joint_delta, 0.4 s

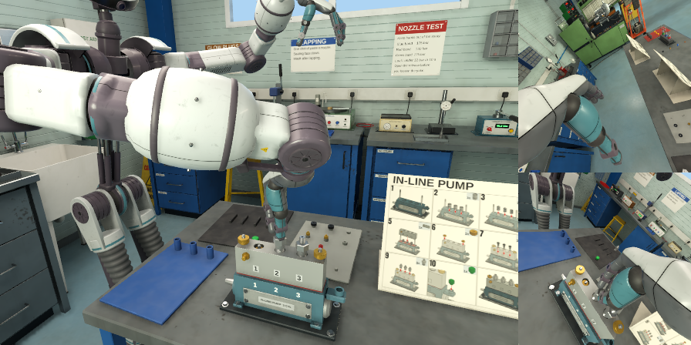R joints 97 47 -100 77 129 -79 -96, 686 -253 215, 1 1 -100, -48 88 0, 8, tips 22 44 154, 33 73 155, 9 72 155. L joints 106 61 -59 106 71 -105 52, 637 370 631, -1 0 -100, -96 -27 1, 119, tips 21 14 152, 30 -130 154, 6 -130 154. Torso joints 558. Base. Camera 873 -817 540, -36 88 -32, 93 37 -3

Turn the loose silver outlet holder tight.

R512397479416432270170499t499500500i500500500m500501500 L502500501501501499501500 B500500500
